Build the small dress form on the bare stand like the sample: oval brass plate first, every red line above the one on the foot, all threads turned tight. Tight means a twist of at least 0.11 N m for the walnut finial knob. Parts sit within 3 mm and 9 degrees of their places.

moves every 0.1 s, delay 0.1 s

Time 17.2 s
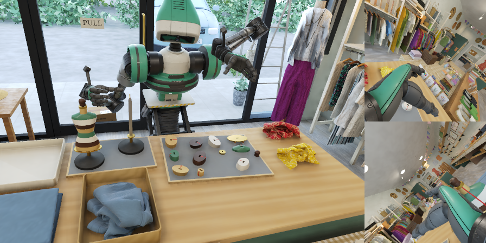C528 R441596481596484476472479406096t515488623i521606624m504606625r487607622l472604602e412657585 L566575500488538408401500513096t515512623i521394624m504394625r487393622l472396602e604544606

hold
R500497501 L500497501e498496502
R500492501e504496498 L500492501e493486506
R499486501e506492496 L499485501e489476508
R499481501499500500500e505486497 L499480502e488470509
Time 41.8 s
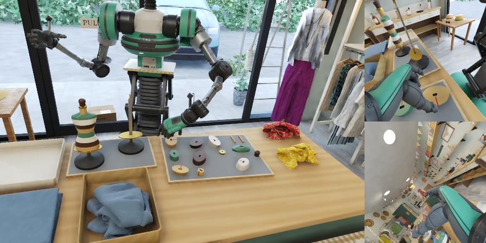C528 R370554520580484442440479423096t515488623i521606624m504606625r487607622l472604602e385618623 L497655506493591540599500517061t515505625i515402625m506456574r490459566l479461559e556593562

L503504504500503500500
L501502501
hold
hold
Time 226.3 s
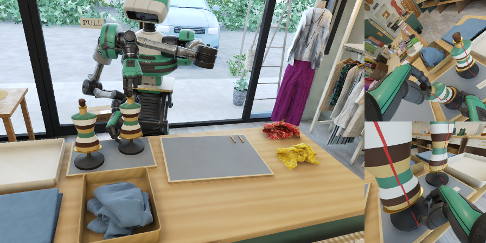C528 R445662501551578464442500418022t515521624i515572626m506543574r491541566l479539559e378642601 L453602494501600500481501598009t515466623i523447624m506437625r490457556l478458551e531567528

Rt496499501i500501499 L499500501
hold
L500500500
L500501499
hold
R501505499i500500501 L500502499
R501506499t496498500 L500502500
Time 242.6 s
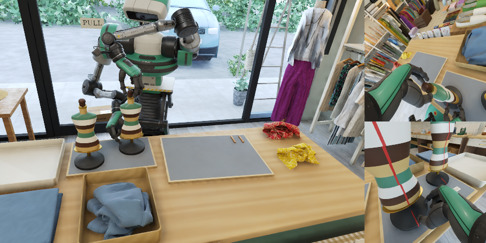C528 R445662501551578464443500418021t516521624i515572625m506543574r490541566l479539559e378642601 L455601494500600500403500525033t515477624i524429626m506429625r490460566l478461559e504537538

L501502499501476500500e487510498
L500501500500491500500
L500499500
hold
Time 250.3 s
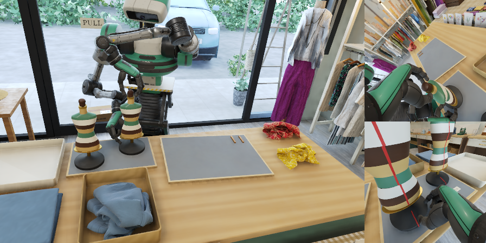C528 R445662501551578464443500418021t515521624i515572625m506543574r490541566l479539559e378642601 L455602494500600500401500488034t515478624i524429626m506429625r490460566l478461559e500544535

hold
Ri500501500 Lt500496500i500506500m500505500
hold
Lt500496500i500506500m500505500
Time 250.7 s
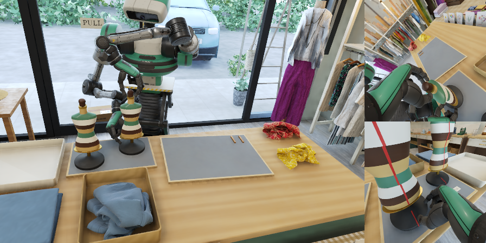C528 R445662501551578464443500418021t515522624i515572625m506543574r490541566l479539559e378642601 L455602494500600500401500488029t515476624i524432626m506432625r490460566l478461559e500544535

Lt500496500i500506500m500505500
Li500506500m500505500
Lt500496500i500507499m500505500
Rt495499500 Lt500496500i500502499m500505500
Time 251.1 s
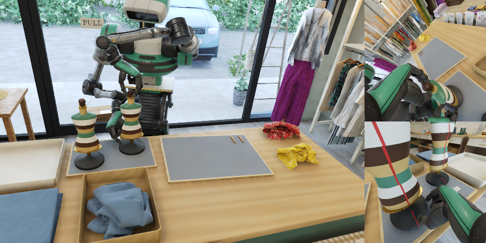C528 R445662501551578464443500418021t515522624i515573625m506543574r490541566l479539559e378642601 L455602494500600500401500488018t515472624i524439626m506438625r490460566l478461559e500544535

Lt500501500m500505500
Lt500496499i499504499m500502499
Lt501486496i498510498m500506497r500500498l501500498
Lt502476492i498514496m499510495r500500497
Lt502481494i498511496m499509496l501500497
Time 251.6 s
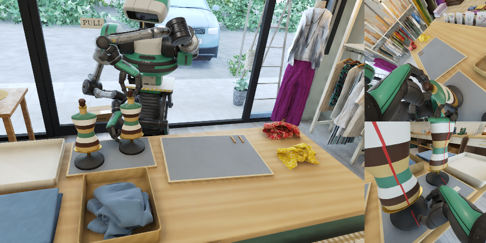C528 R445662501551578464443500418021t515522624i515573625m506543574r490541566l479539559e378642601 L455602494500600500401500488014t515470624i524440626m506440625r490460565l479461558e500544535

L500501499500507500500r500500497
Rt495498500 L500501499500520500500i497511496m500508496r500500497l501500498e513500497
L500500499500534500500l500500498e520490501
L500500498500545500500t502481494i498512496r500500497l500500498e525480506
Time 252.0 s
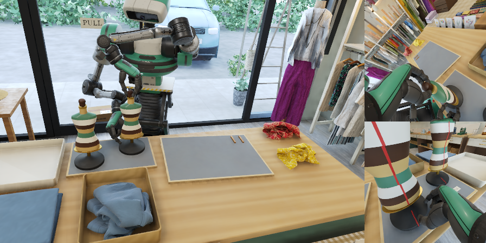C528 R445662501551578464443500418021t515522624i515573625m506543574r490541566l479539559e378642601 L455602494500600500400500508013t515469624i524440626m506441625r490460561l479461555e502543535

Ri500500501 L500500499500551500500t502478492i498513495m500509495l500500498
L499500499500553500500t502475491i497514495m500511495r500499497l500499498
L499500499500553500500t503474490i497515494m499511494l500499498
Ri499500500 L499500499500553500500
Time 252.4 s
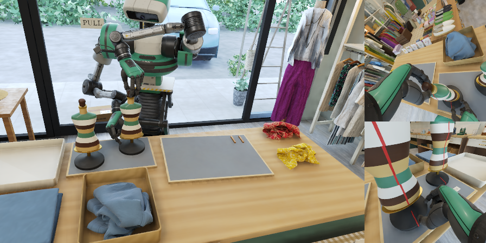C528 R445662501551578464442500418021t515521624i515572626m506543574r490541566l479539559e378642601 L455602494500600501433500575013t515469624i524441626m507441625r490459558l479460553e516537537

Ri500500499 L499499499500553500500m499512494r499499499l500499499
L499499499500552501500e549511506
L499499499500552501500
L499499500500553500500t505475490r500499499l500499499e543521506
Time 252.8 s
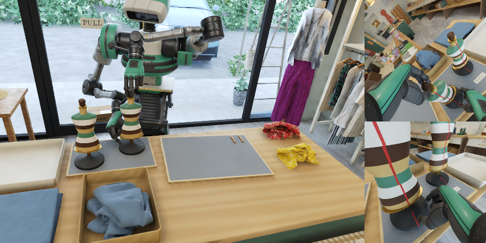C528 R445662501551578464443500418021t515521624i515572625m506543574r490541566l479539559e378642601 L455602494500600501506499600012t514468624i525442625m505441625r490459557l478459552e536539539

L499499500500552500500
L499499500500550501500e526523503
L500499500500547501500
L500499500499546500500e506522495
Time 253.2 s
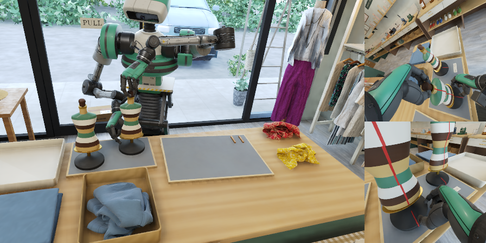C528 R445662501551578465443500418022t515521624i515572625m506543574r490541566l479539559e378642601 L455602494500600501573499568012t514468624i525442625m505441625r490458556l478458551e551549541

L500499500499547500500
L500499501500549500500
Rt496500500 L500499501500552500500e477521483
L500499501500554500500
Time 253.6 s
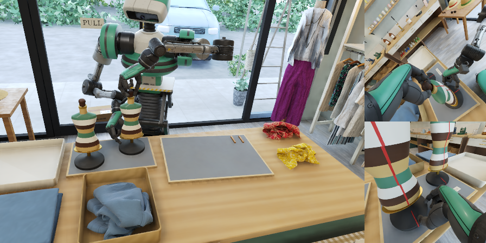C528 R445662501551578465443500418022t515521624i515572625m506543574r490541566l479539559e378642601 L455602494500600500600500504012t514468624i525442625m505441625r490458556l478458551e551560537

L500499501500554500500
L500499501500553500500e452508484
L500499501500553500500
L500499501499548499500
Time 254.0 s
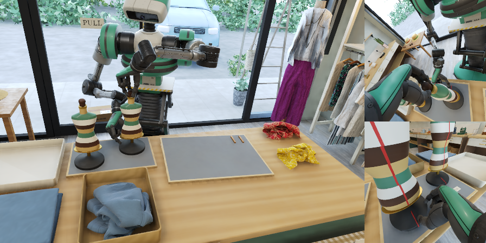C528 R445662501551578465443501418022t515521624i515572625m506543574r490541566l479539559e378642601 L455602494499600501573501431012t514468624i525442625m505441625r490458556l478458551e534566529

L500499501499539499500e456495496
L500499501499524499500
Lt505474490i495515494m500510495r500499500
Rt495501500 L501499500499502499500
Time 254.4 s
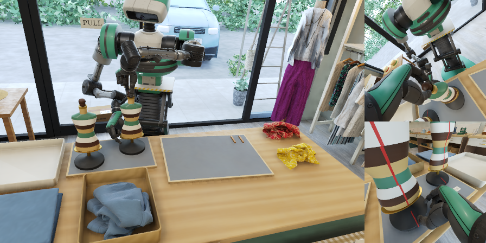C528 R445662501551578465443501418022t516521624i515572625m506543574r490541566l479539559e378642601 L455602494499600501533501406012t515469624i525442625m505442624r490458556l478458551e517566527

Rt495501501
hold
Lt504478492i498514495m500508496
L500500500499498499500t502490497i499506498m500503498
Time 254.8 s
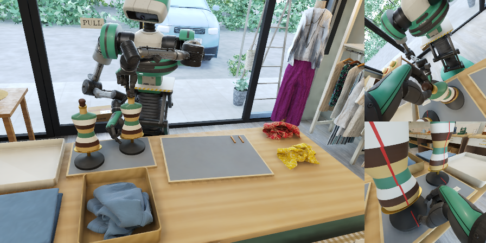C528 R445662501551578465443501418021t516522625i515572625m506543574r490541566l479539559e378642601 L455602494499600501532501405012t515469624i523441626m505442624r490457556l478458551e516565527

L501500500499497499500t500501500i500499500m500499500
Rt495500499 L501500500500487499500t500501500
L500500500500475499500t500501500i500498500m500498500
L501500499499462499500t501500500i500497500m500497500e543499505
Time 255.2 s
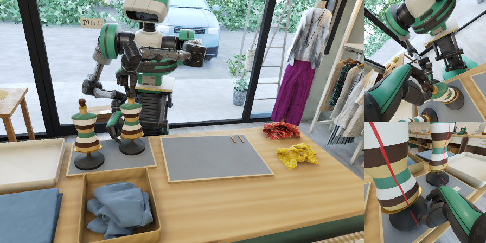C528 R445662501552578465443501418021t516522625i515572625m506543574r490541566l479539559e378642601 L455602495500600501544501410017t515472624i523440626m505441625r490457556l478458551e519566527

L501500499499452499500t501503500i500495500m500495500
L501500499500447500500t501508500i500490500m500491501r500500503l500501501e553495513
L500500499500446501500t500506500i500492500m501492501r500501504l501502505
L500499499500446501500t500502500m501494501r500504505l500502504e543485519
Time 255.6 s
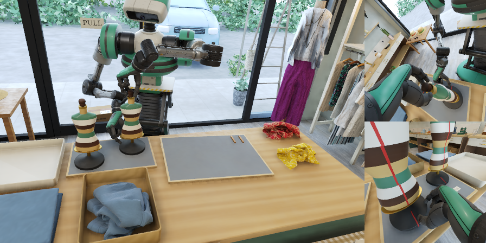C528 R445662501551578465443501418021t516522625i515572625m506543574r490541566l479539559e378642601 L455602495501600500592499460029t515477624i523432626m505434625r490457558l478459551e538565530

L500500499500446501500m501497500r500502506l501501506
L500500499500449501500r500500504e524471520
L499499499499452501500r500499503l501500504
Rt495499499 L499500499499453500500r500500502e499462514
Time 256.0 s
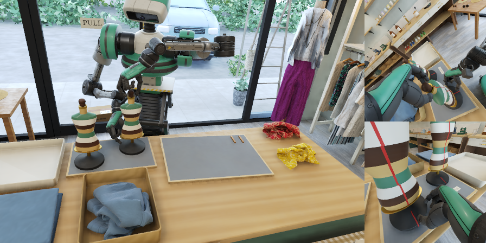C528 R445662501551578465443501418021t516521625i515572625m506543574r490541566l479539559e378643601 L455602494500600501593499536033t515477624i523429626m506429625r490459564l479460558e552556539

L499501500500454500500
L499500499500453500500
L500501498500450500500e471470502
L500501498500447500500
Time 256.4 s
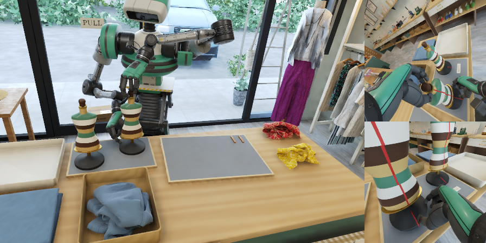C528 R445662501551578464443500418021t516521624i515572625m506543574r490541566l479539559e378642601 L455602494500600501548499588033t515477624i523429626m506429625r490460566l479461559e549542543

L499500499500446500500e453476498
Rt494500501 L499500499500446499500
L500500499501446499500
L500500499501446499500e448496496
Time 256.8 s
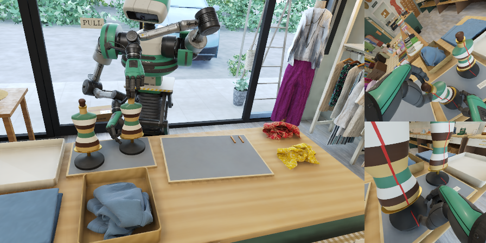C528 R445662501551578464443500418021t516521624i515572625m506543574r490541566l479539559e378643601 L455602494499600500471500596033t515477624i523429626m506429625r490460566l479461559e531532542

Rt494499500 L500501499501447499500
L500501500501447499500
L500502501501446500500
L500501500501449500500e470526489
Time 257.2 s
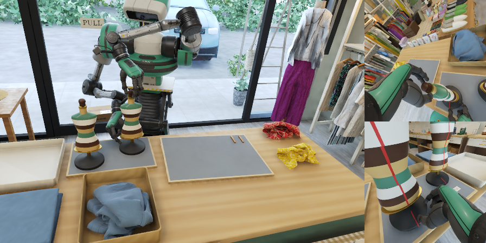C528 R445662501551578464443500418021t516521625i515572625m506543574r490541566l479539559e378642601 L455602494500600500411500546033t515477624i523429626m506429625r490460566l479461559e511533539

L500500499501456499500e481531488
L501501499501467500500e484518494
L501501500500483500500
hold
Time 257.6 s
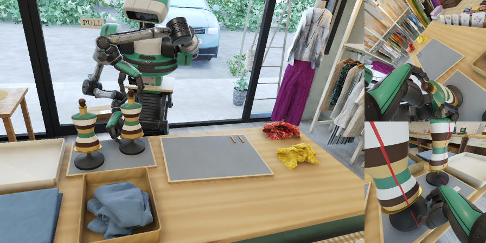C528 R445662501551578465443501418022t516521625i515572625m506543574r490541566l479539559e378642601 L455602494500600500401500490033t515477624i523429626m506429625r490460566l479461559e500543535

L500500500500500500500
hold
Lt500496500i500505500m500504500
Lt500495500i500506500m500505500
Rt494499499 L500500499i500506500m500505500
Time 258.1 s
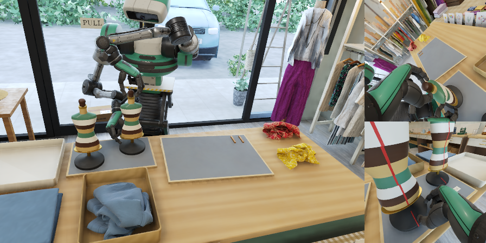C528 R445662501551578464443500418021t516521625i515572625m506543574r490541566l479539559e378642601 L455602494500600500401500488032t515476624i523430626m506430625r490460566l479461559e500543536

Lt499496500i500507500m500505500
Lt499496500i500506500m500505500
Rt494499500 Lt500496500i500507499m500505500
Lt500496500i500502499m500505500
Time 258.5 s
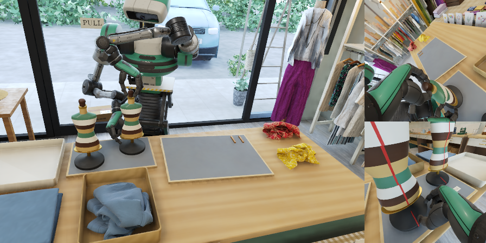C528 R445662501551578464443500418021t516521624i515572625m506543574r490541566l479539559e378642601 L455602494500600500401500488019t515471624i523438626m506437625r490460566l479461559e500543536

Lt500497499i500503499m500501499
Lt501487496i499508498m500506497r500500499l500500498
Lt502479493i498512496m499510495r500500497
L500500499500504500500t502481493l501500497
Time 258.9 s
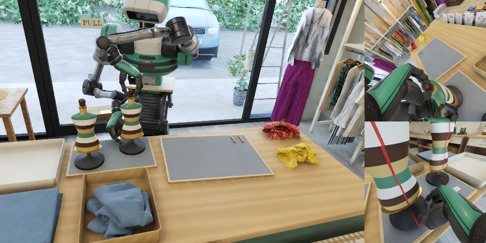C528 R445662501551578464443500418021t516521624i515572625m506543574r490541566l479539559e378642601 L455602494500600500401500488016t515469624i524439626m506438626r490460565l479461559e500543536

L500500499500517500500t502481494i498512496r500500497e511500497
L500500499500531500500m500510495r500500497l501499498e518492500
L500500499500543500500m500511495l500500498
L499500499500550500500t503481493i497512496r500500497l500500498e532483505
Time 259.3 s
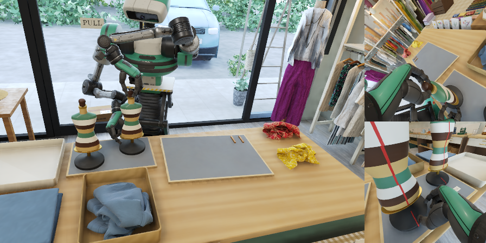C528 R445662501551578464443500418021t516521624i515572625m506543574r490541566l479539559e378642601 L455602494500600500401500513014t514468624i525440626m505439625r490460562l479460556e504542535

L499500498500552501500t504478492i497513495m500512495l500500498
L499500499500553501500t504475490i497515494m500513494r500499497l500499498
L499499499500553500500t504473489i497516494m500514493l500499498
R499506500 L499499499500553500500l500499498
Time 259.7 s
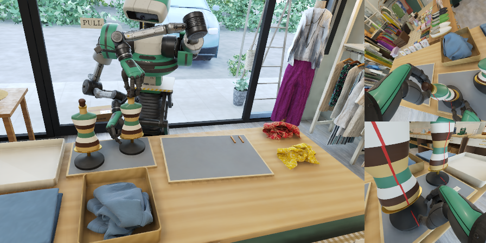C528 R445662501551578464443500418021t516522624i515572625m506543574r490541566l479539559e378642601 L456602494500600501438500578014t514468624i524440626m505439625r490460559l479460553e520537537

L499499499500553501500r499499498
R500505500 L499499499500553501500t505477491i497514494m501512494l500499499e548515507
L499499500500553500500t504481494i497512496m501510496l500499499
L499499500500552500500t504480493i497513495m501511495r500498499
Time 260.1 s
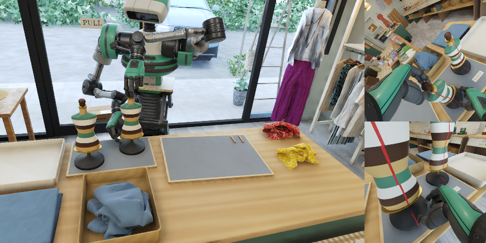C528 R445662501551578464443500418021t516521624i515572625m506543574r490541566l479539559e378642601 L456602494500600501512499599013t514468624i525440626m505439625r490458556l478459551e541541539

L499499500500550501500t503482494i497512496m500510495e527524503
L499499500500548501500
L500499501500547500500t503480493i497513495m499511495e508522496
L500499501500546500500t503481493
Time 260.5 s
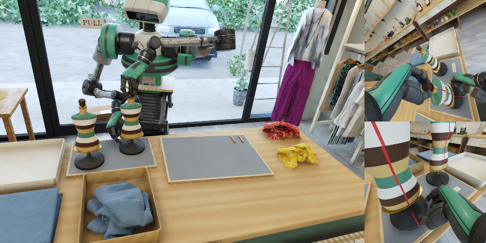C528 R445662501551578465443501418021t515521624i515572625m506543574r490541566l479539559e378642601 L455602494500600500577499564014t515468624i524440626m506439626r490457555l478458551e553551541

L500499501500548500500t502480493e491523489
Rt494500500 L500499500500551500500t502478492i498515494
L500499501500554500500
L501499501500554500500t499478492e460514481
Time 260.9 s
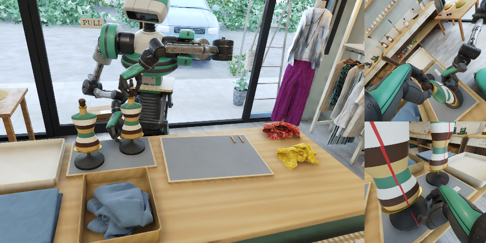C528 R445662501551578464443501418022t516521624i515572625m506543574r490541566l479539559e378642601 L455602494500600500600500498012t518468624i524440626m505442624r490457555l478458551e549561536

L501499501500554500500
Rt494501500 L501499501500554499500t497476491i496517494m501508496e447503487
L501499501500549499500t496476490i496518493m501509496
L501499501500542499500t493476490e455496497
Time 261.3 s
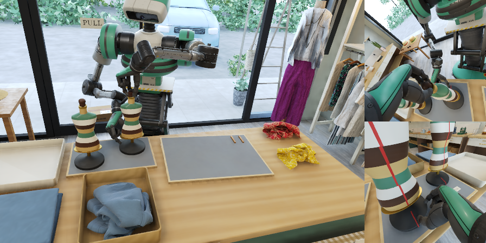C528 R445662501551578465443501418022t516520624i515572625m506543574r490541566l479539559e378642601 L455602494499600500569501427010t522466624i525439626m505443624r490457555l478458551e530566528

L502500501499528499500t492476490i496519493m501507496
R500505500t494502500 L503499501499513498500
Lt489475490i496517494m500504497
Lt488475489i496519492
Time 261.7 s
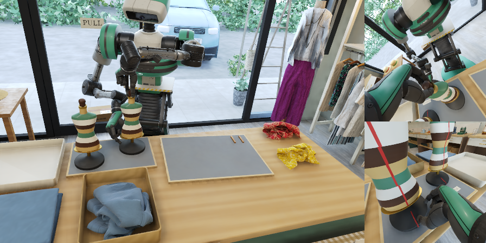C528 R445662501552578465443501418022t516520625i515572625m506543574r490541566l479539559e378643601 L455602495499600501533502406009t524466624i524439626m506445624r490457555l478458551e517566527

Ri499501501 L501500500500500500500
Lt487476489m501505497
Rt494503499
Ri500501500 Lt486476489
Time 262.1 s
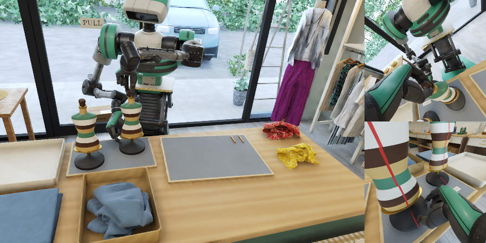C528 R445662501551578465443501418022t515520625i515572626m506543574r490541566l479539559e378643601 L455602494498600502533503406009t523466624i524439626m505445624r490457555l478458551e517566527

hold
L502499500499500499500t492486495i499511496m500502498
Rt495504499 L503500500498498498500t500498500i500501500m500501500
L503500500498497498500t501500500i500499500m500499500
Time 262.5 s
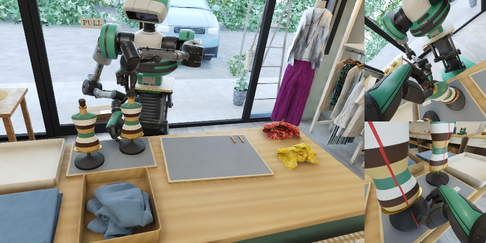C528 R445662501551578464443500418022t515520625i515572626m506543574r490541566l479539559e378643601 L455602494498600502533503406010t522467624i524439626m505445624r490457555l478458551e517566527

R500505500 L503500500499498498500t501501500i499498500m500498500
Ri500500499 Lt500501499i499497500m500497500
L502500500499499499500t500500499i500497500m500497500
Lt497506500i500493500m500490500r500501502l500501501
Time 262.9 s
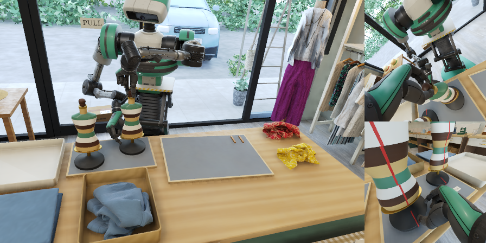C528 R445662501551578465443501418021t516522624i515572625m506543574r490541566l479539559e378643601 L455602495499600501535501406016t523471624i523437626m505442624r490457555l478458551e518566527

Lt494509500i500493499m501486500r500502506l501502505
Lt493507500r500502504l500502504
Ri500500501 Lt495502500m501495501r500503504l501502505
Lm501500501r500502504l501501504
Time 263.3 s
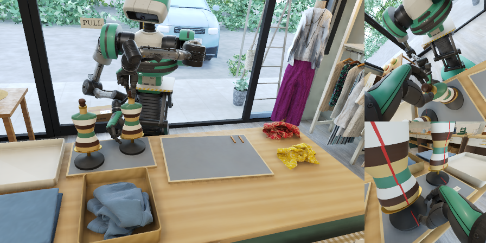C528 R445662501551578465443500418021t516522624i515572625m506543574r490541566l479539559e378643601 L456602495500600500536500407034t518478624i523430625m505429624r490459560l478460554e518566527

R499505500t494502499 L499501499l501501504
Ll500500502
Lr500500502l500500501
Rt494501500
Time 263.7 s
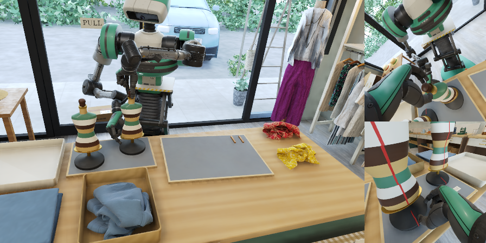C528 R445662501551578464443500418021t516522624i515573626m506543574r490541566l479539559e378643601 L456602495500600500536500407034t515477624i523429625m506429625r490461564l478461559e518566527

L500500499r500499501
Rt494499500i500502500 L500499499t500503500i500497500m500497500r500499501
Rt494492500i500507500 L500491499500499500500t500508500i500492500m500492500
Rt493484500i499513500 L501482500500497500500t500513500i500487500m500487500
R497500502t493478499i499514500 L506475501501494498500t500515500i500485500m500485500
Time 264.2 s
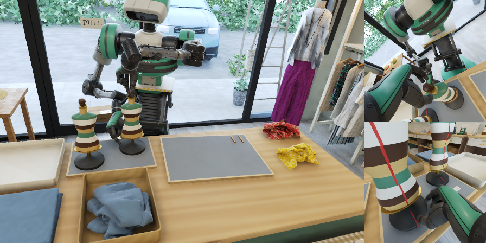C528 R445662501551578464442500418025t516520624i515577626m506543574r490541566l479539559e378643601 L455600494500600500537500407044t515482624i523424625m506424625r490460566l479461559e518565527

R495494505t493476498 L512472503502489496500t500511500
R488486507t499487499 L523480506504481493500e526490503
R480483509t504500500 L533490508507473490500e542494507
R471484511t505506501 L538496509509469490500e548500509
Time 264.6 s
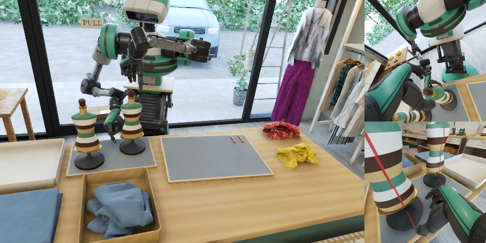C528 R441658503551579464442500418053t511498623i514589626m506543574r490541566l479539559e375642602 L463590496508600505557500418069t515495624i523411625m506411625r490460566l479461559e524561528

R464486512 L539497508510469490500e546502511
R462486512i501500500 L535497507510472492500e541501513
R464488512 L529498506509476494500e534501513
R472489510 L521498505507483496500
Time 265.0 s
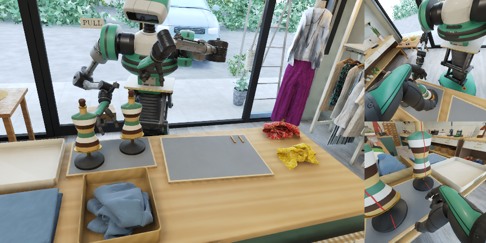C528 R425653508551579465442500418047t515504624i515589626m506543574r490541566l479539559e362635609 L479589501514596524586500450070t515495624i523411625m506411625r490460566l479461559e543561533

R481493507 L514499503505489498500
R490497503 L508500501503494499500
hold
hold
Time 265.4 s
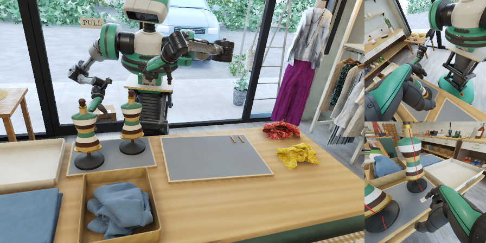C528 R418650510551579465442500418047t515504624i515589626m506543574r490541566l479539559e355627614 L484588502512594532593500463070t515495624i523411625m506411625r490460566l479461559e551561537

hold
hold
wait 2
L500499501
hold
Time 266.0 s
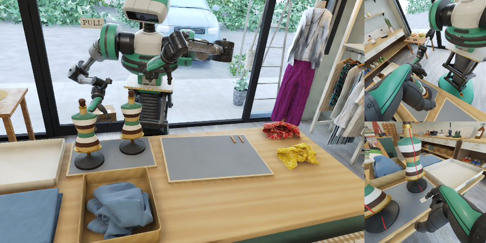C528 R418650510550579465442500418047t515504624i515589626m506543574r490541566l479539559e355627614 L484588502513594532593500463070t515495624i523411625m506411625r490460566l479461559e551561537

hold
hold
hold
hold
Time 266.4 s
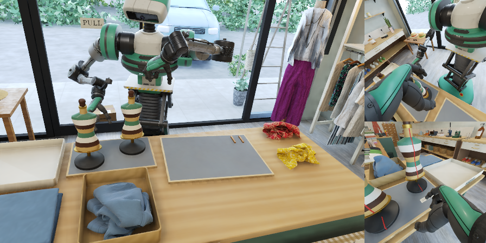C528 R418650510550579465442500418047t515504624i515589626m506543574r490541566l479539559e355627614 L484588502513594532593500463070t515495624i523411625m506411625r490460566l479461559e551561537

hold
hold
hold
hold
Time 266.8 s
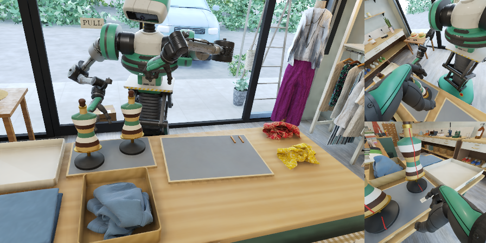C528 R418650510550579465442500418047t515504624i515589626m506543574r490541566l479539559e355627614 L484588502513594532593500463070t515495624i523411625m506411625r490460566l479461559e551561537

done
